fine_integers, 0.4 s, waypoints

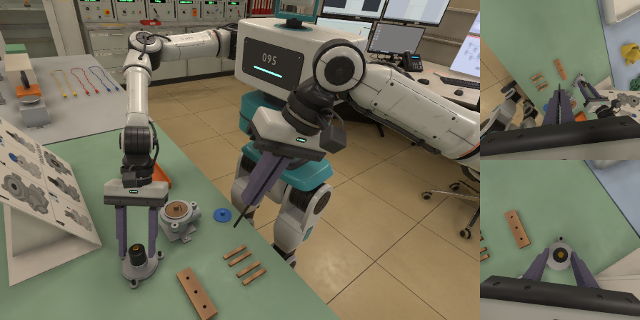R 579 43 60, 27 31 -91, 75 -67 0, 55. L 420 233 281, 24 -24 -94, 86 -39 32, 4. Base. Camera 702 468 612, -59 -57 -57, -73 67 8
57889,4288,5978,-26607,-11903,-5714,5497,42039,23254,28084,23661,14969,1092,440,0,0,0

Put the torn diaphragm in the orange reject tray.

54317,2093,11442,-26596,-11959,-5684,5497,42021,23243,28112,23661,14968,1098,0,-3,-2,0
